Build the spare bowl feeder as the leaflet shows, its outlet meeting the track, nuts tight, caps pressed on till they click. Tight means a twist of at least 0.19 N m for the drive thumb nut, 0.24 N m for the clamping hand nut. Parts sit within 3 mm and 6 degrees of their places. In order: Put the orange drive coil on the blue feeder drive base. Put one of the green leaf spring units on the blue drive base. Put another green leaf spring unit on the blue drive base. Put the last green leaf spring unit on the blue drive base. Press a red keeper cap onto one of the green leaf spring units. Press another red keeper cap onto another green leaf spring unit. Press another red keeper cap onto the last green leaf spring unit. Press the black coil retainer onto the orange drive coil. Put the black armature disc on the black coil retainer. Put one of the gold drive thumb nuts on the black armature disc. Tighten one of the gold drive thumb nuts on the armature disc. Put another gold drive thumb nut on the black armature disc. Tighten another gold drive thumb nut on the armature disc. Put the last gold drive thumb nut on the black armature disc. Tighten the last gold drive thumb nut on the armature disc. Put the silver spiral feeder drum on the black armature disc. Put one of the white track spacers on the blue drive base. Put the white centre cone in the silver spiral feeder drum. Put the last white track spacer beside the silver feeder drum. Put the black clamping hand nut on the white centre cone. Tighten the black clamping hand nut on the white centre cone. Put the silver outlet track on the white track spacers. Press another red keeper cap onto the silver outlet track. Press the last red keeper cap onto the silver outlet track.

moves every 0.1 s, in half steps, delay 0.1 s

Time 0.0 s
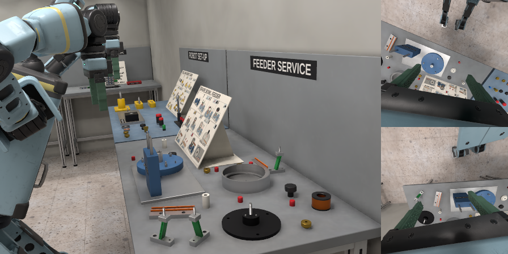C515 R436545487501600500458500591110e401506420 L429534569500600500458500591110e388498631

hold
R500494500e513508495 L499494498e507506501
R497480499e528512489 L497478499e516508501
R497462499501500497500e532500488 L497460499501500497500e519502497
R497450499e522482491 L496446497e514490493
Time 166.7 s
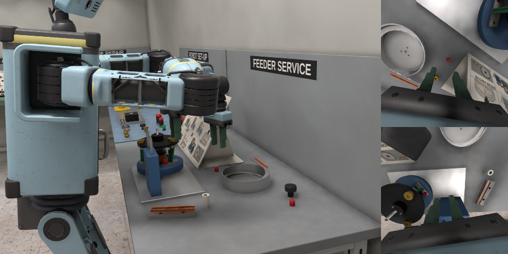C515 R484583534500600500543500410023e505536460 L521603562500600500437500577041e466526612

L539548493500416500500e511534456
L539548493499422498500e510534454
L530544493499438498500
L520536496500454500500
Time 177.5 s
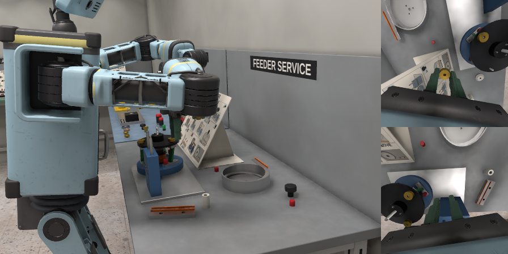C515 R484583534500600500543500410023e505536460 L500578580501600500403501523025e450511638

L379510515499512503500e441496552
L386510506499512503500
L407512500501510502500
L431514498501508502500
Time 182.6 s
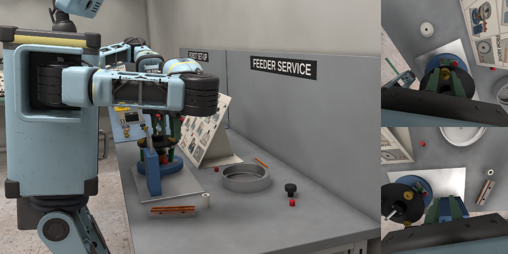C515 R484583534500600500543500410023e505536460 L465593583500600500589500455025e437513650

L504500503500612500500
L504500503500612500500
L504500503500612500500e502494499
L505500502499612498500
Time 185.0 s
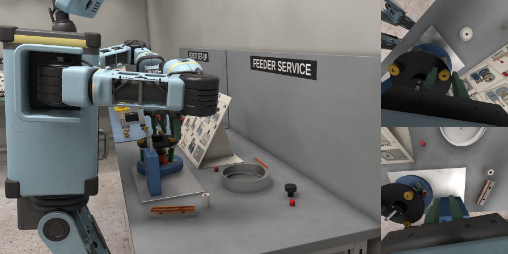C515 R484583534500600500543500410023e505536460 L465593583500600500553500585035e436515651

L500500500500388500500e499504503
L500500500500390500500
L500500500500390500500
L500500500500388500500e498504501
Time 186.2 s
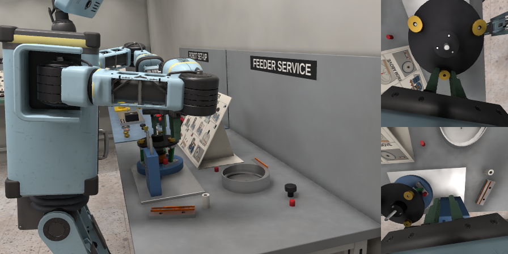C515 R484583534500600500543500410023e505536460 L465593583501600500405501530025e436517651

L500500500500612500500e501492497
L500500500500612500500
L500500500500614500500
L500500500501614502500e504492498
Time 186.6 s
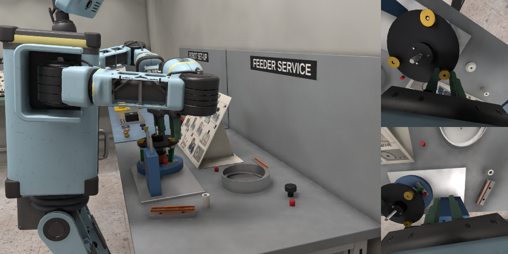C515 R484583534500600500543500410023e505536460 L465593583500600500458500591025e436516651

L500500500501612502500
L500500500500612500500
L499500503500612500500e501492497
L499500503500612500500
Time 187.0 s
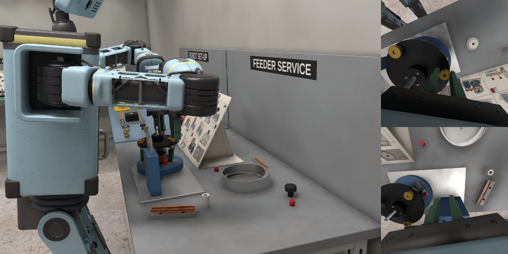C515 R484583534500600500543500410023e505536460 L465593583500600500540500592025e436516651

L501500502500612500500
L501500502500612500500e503494496
L501500502500612500500
L501500502500612500500
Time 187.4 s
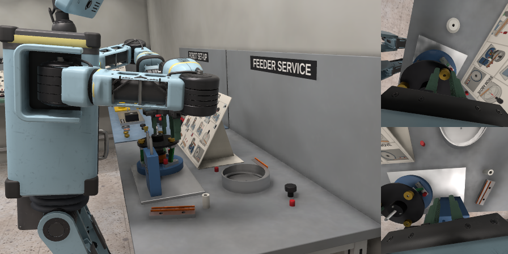C515 R484583534500600500543500410023e505536460 L465593583500600500595500533025e437514650

L501500502500612500500e501492497
L501502502500612500500
L501502502500612500500
L501502502500612500500e501494497
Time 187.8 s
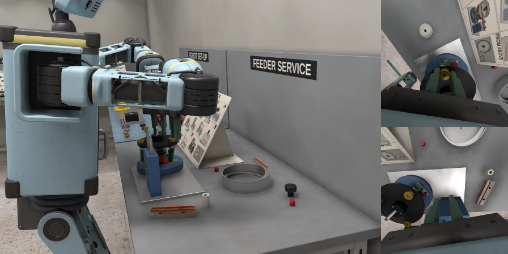C515 R484583534500600500543500410023e505536460 L465593583500600500588500452025e437513650

L501502502500614500500
L501502502500614500500
L501502502500612500500e504494498
L501502502500612500500
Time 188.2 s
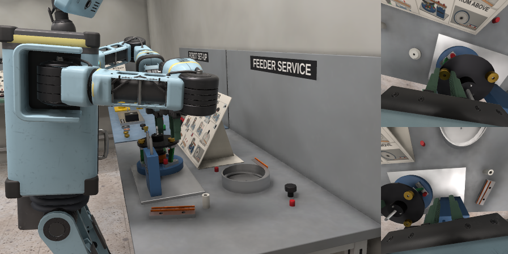C515 R484583534500600500543500410023e505536460 L465593583500600500523500403025e437512650

L503502501500612500500
L503502501500604500500e501494497
L503502501500566500500
L503502501500526500500
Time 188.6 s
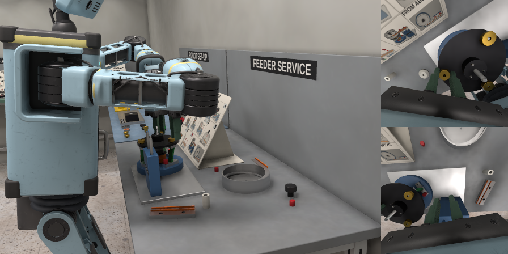C515 R484583534500600500543500410023e505536460 L465593583500600500445500416025e437511649

hold
hold
L500500500500500500500
hold
hold
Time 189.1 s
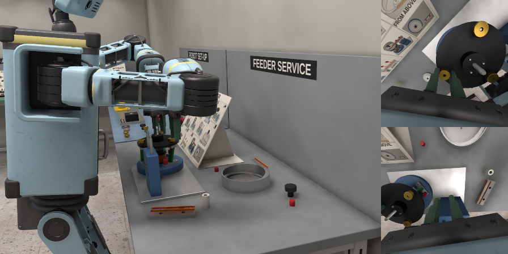C515 R484583534500600500543500410023e505536460 L465593583500600500436500423025e437510649

hold
L503500501502458499510
L503500501502418499500
L500502500499398498500e498504501
L500502500499392498500
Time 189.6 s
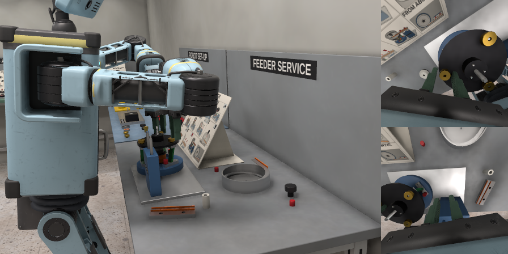C515 R484583534500600500543500410023e505536460 L465593583500600501461501408035e437511649

L500500500500388500500
L500500500500386500500e500504500
L500500500500388500500
L500500500500388500500
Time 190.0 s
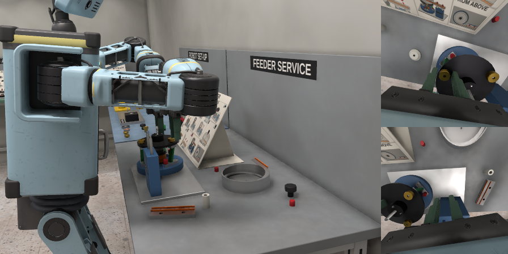C515 R484583534500600500543500410023e505536460 L465593583500600500540500409035e437512650

L498500501500388500500e500504500
L500500500500388500500
L500500500500388500500
L500500500500388500500e500504500
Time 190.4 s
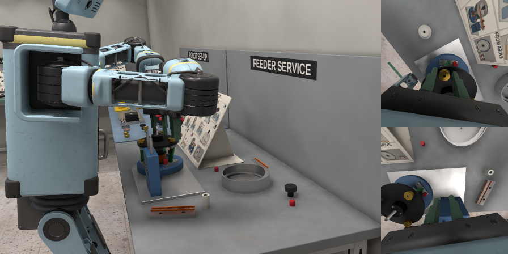C515 R484583534500600500543500410023e505536460 L465593583500600500595500468035e437513650

L500500500500386500500
L500500500500388500500
L500500500500388500500e500504500
L500500500500388500500
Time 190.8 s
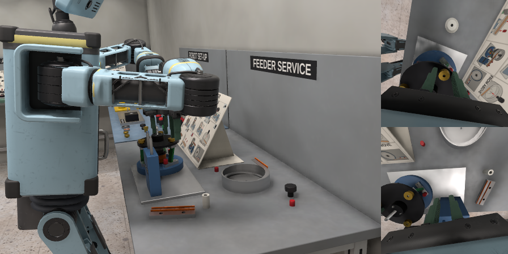C515 R484583534500600500543500410023e505536460 L465593583500600500587500549035e436515651

L499500498500388500500
L500500500500386500500e500504500
L500500500500388500500
L500500500500388500500
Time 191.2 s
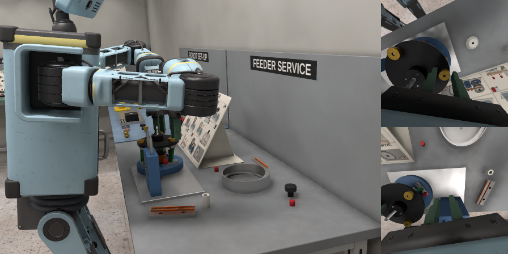C515 R484583534500600500543500410023e505536460 L465593583500600500522500598035e436516651

L500500500500388500500e498504501
L500500500500388500500
L500500500500388500500
L500502500500388500500e499506503
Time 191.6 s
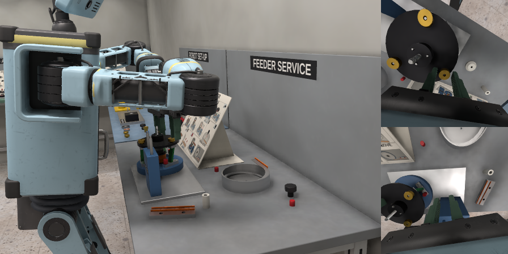C515 R484583534500600500543500410023e505536460 L465593583500600500443500582035e436516651

L500500500500388500500
L500500500500392500465
L500500500500454500500
L500500500500542500500e502492499
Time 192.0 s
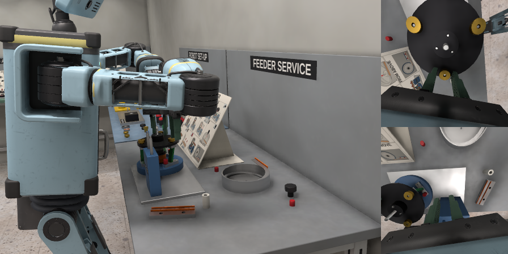C515 R484583534500600500543500410023e505536460 L465593583500600500401500514028e436518652

L500500500500596500500
L500500500500612500500
L500500500500614500500e499492498
L500500500500614500500
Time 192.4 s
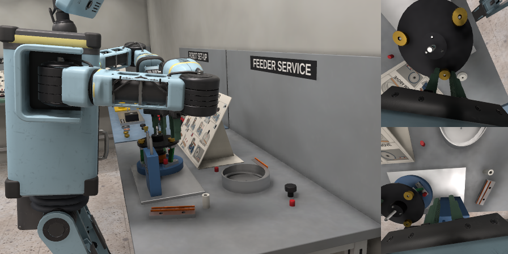C515 R484583534500600500543500410023e505536460 L465593583500600500421500561025e436518651

L500500500500612500500
L500500500500612500500e502492499
L500500500500614500500
L498500501500612500500
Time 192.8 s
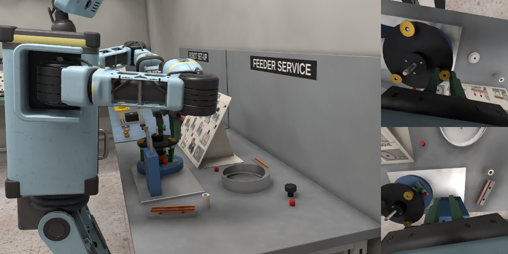C515 R484583534500600500543500410023e505536460 L465593583500600500493500600025e436516651

L499500503501612502500e502492499
L499500503501612502500
L499500503501612502500
L499500503500612500500e501492497
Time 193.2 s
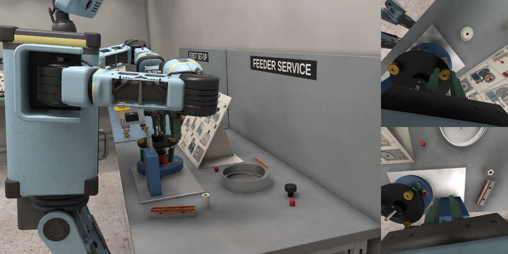C515 R484583534500600500543500410023e505536460 L465593583500600500569500573025e437515651

L499500503500612500500
L501500502500612500500
L501500502500612500500e503492496
L501500502500614500500
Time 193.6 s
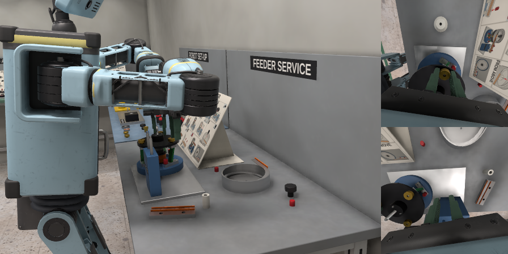C515 R484583534500600500543500410023e505536460 L465594583500600500600500498025e437514650

L502500504502614499500
L502500504502612499500e501494497
L502500504500612500500
L501500502501612502500
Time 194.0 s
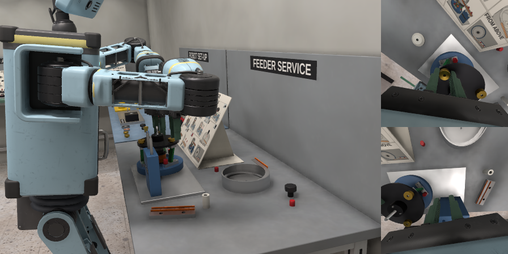C515 R484583534500600500543500410023e505536460 L465594583500600500565500424025e437513650

L503502501502612499500e504492495
L503502501500612500500
L503502501500614500500
L503502501500610500510e501494497
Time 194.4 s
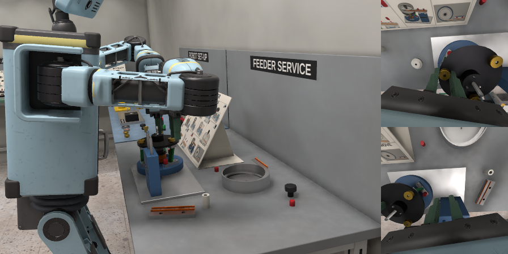C515 R484583534500600500543500410023e505536460 L465594583500600500488500401025e437511650

L503502501500546500500
L500500500500458500500
L498500501500404500500
L500500500502388499500e501502502
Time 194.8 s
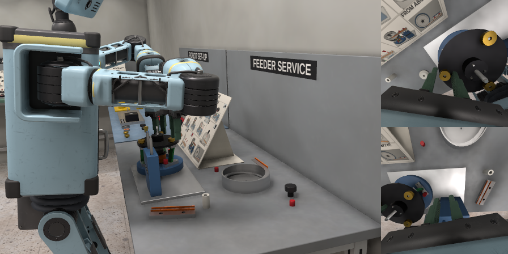C515 R484583534500600500543500410023e505536460 L465594583500600500459500409035e437511649

L500500500502388499500
L502500499500388500500
L500500500499388498500e498504501
L500500500500388500500
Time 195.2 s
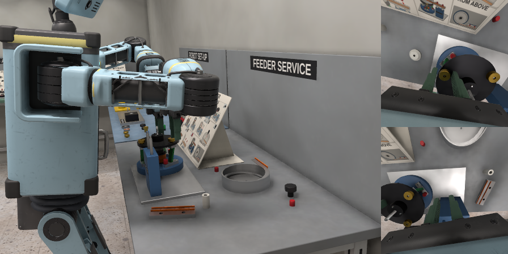C515 R484583534500600500543500410023e505536460 L465594583500600501540501408035e437513650

L500500500500386500500
L500500500500388500500e500504500
L500500500502388499500
L500500500500388500500
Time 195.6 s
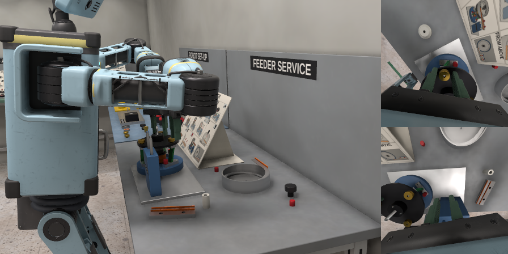C515 R484583534500600500543500410023e505536460 L465594583500600500595500468035e437513650

L500500500500388500500e498504501
L500500500500388500500
L499500498500388500500
L500502500500388500500e499506503
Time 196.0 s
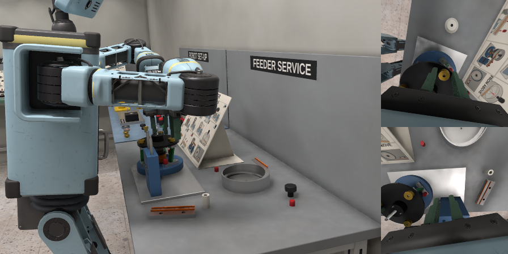C515 R484583534500600500543500410023e505536460 L465594583500600500587500549035e437514650

L500500500500388500500
L500500500500388500500
L500500500500388500500e498502501
L500500500500388500500
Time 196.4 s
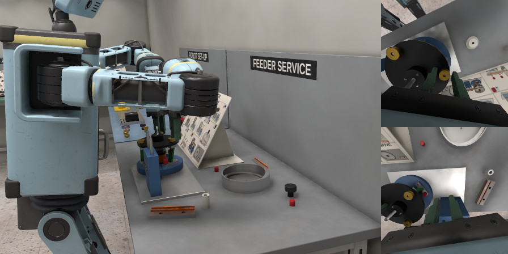C515 R484583534500600500543500410023e505536460 L465594583500600500522500597035e436516651

L500498500500388500500
L500500500500388500500e499506503
L500500500500388500500
L500500500500388500500
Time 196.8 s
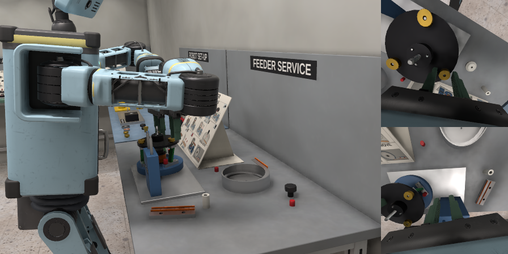C515 R484583534500600500543500410023e505536460 L465594583500600500443500582035e436517651

L500500500500386500500e498504501
L500500500500388500500
L500500500502422499500
L500502500500466500500
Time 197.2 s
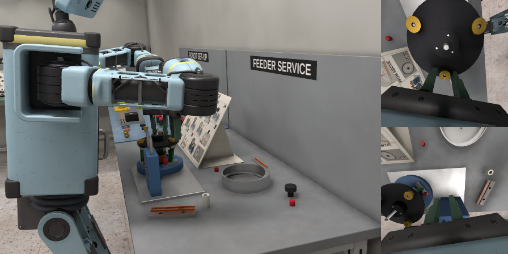C515 R484583534500600500543500410023e505536460 L465594583500600500401500513035e436518652

hold
hold
L500500500500546500465
L500500500500590500500e502490499
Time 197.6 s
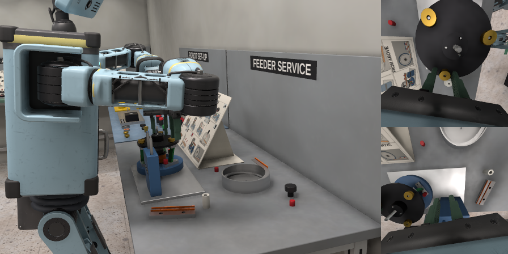C515 R484583534500600500543500410023e505536460 L465594583500600500400500498035e436519652

L500500500500606500500
L500500500500608500500
L500500500500608500500e501492497
L500500500500608500500
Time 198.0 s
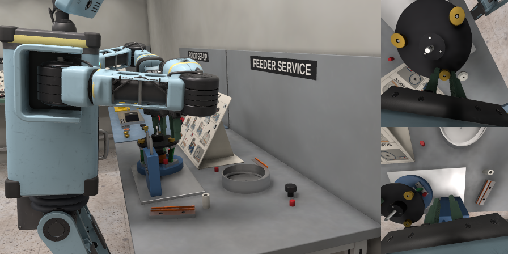C515 R484583534500600500543500410023e505536460 L465594583500600500423500564025e436518651

L500500500500608500500
L500500500500608500500e502492499
L500500500500610500500
L500500500500610500500
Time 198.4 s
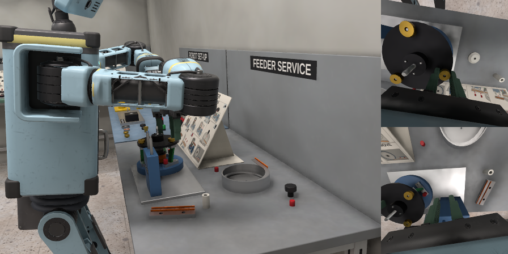C515 R484583534500600500543500410023e505536460 L465594583500600500492500600025e436516651

L501500502500608500500e502492499
L501500502500606500500
L501500502501608502500
L501500502501608502500e503492496
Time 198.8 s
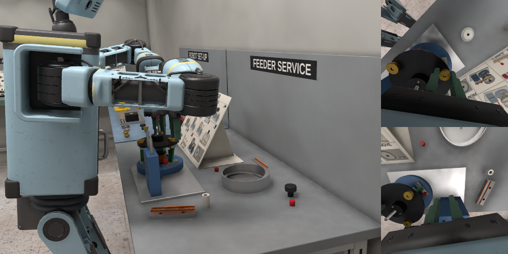C515 R484583534500600500543500410023e505536460 L465594583500600500566500575025e437515651

L501500502500608500500
L501500502500608500500
L501500502500608500500e501492497
L501500502500608500500
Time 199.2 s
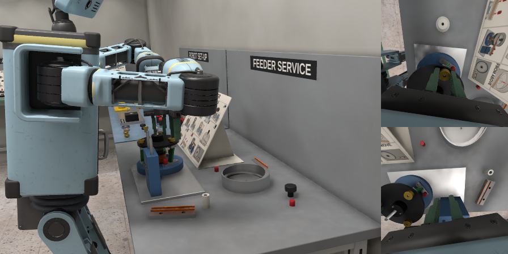C515 R484583534500600500543500410023e505536460 L465594583500600500600500504025e437514650

L501500502500610500500
L501500502500606500500e502494499
L501500502500594500500
L501500502500582500500
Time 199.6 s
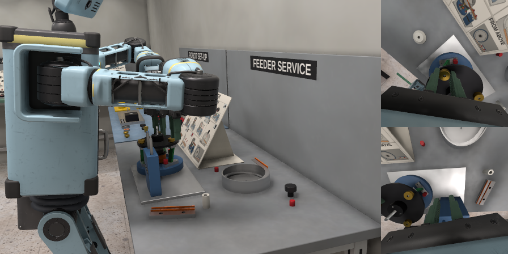C515 R484583534500600500543500410023e505536460 L465594583500600500573500431025e437513650

L501500502500578500500
L501500502500574500500e501492497
L500500500500556500500
L498500501500534500500
